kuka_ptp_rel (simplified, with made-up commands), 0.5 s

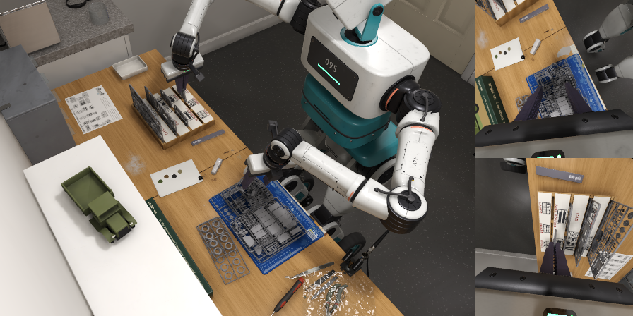R joints 113 52 -118 101 -90 95 -45, 451 -373 133, -6 -35 -94, 100 0 -6, 3. L joints 87 43 -87 114 -91 74 -32, 431 83 112, 9 -29 -95, -97 20 -15, 59. Torso joints 288. Base. Camera 856 643 1127, -33 -52 -79, -86 51 2

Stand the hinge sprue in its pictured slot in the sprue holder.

R: PTP_REL {A1 -1.49, A2 7.61, A3 -5.21, A4 6.55, A5 -13.96, A6 -3.35, A7 -1.98}
R: GRIP(0.1)
L: PTP_REL {A1 -4.42, A2 1.03, A3 -1.13, A4 -4.52, A5 3.18, A6 -1.09, A7 1.11}
